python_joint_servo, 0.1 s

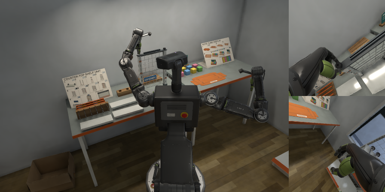R joints 143 113 -97 115 67 -99 21, 290 -581 1006, 7 -5 -100, 86 -50 8, 42, tips 15 18 124, 24 75 125, 6 75 125, -10 40 66, -21 39 59. L joints 124 32 -84 53 72 -99 39, 596 315 1204, 0 0 -100, -91 -42 0, 9, tips 16 -30 124, 15 -64 125, 6 -45 63, -11 -43 56, -22 -42 51. Torso joints 311. Base. Camera -1066 41 1798, 84 13 -53, 11 -99 -7
right.servo_j([2.489, 1.981, -1.689, 1.999, 1.178, -1.725, 0.372])
right.gripper.move(0.042)
right.move_thumb(0.015, 0.018, 0.124)
right.move_index(0.024, 0.075, 0.125)
right.move_middle(0.006, 0.075, 0.125)
right.move_ring(-0.010, 0.040, 0.066)
right.move_little(-0.021, 0.039, 0.059)
left.servo_j([2.159, 0.556, -1.473, 0.917, 1.262, -1.721, 0.684])
left.gripper.move(0.009)
left.move_thumb(0.016, -0.030, 0.124)
left.move_index(0.015, -0.064, 0.125)
left.move_middle(0.006, -0.045, 0.063)
left.move_ring(-0.011, -0.043, 0.056)
left.move_little(-0.022, -0.042, 0.051)
torso.move(0.311)
base.move(0.000, 0.000, 0.000)

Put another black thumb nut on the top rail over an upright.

right.move_middle(0.006, 0.076, 0.125)
right.move_little(-0.021, 0.040, 0.059)
left.servo_j([2.148, 0.567, -1.471, 0.942, 1.261, -1.718, 0.700])
left.gripper.move(0.000)
left.move_thumb(0.016, -0.041, 0.121)
left.move_index(0.017, -0.053, 0.122)
left.move_ring(-0.011, -0.043, 0.055)
left.move_little(-0.021, -0.041, 0.051)
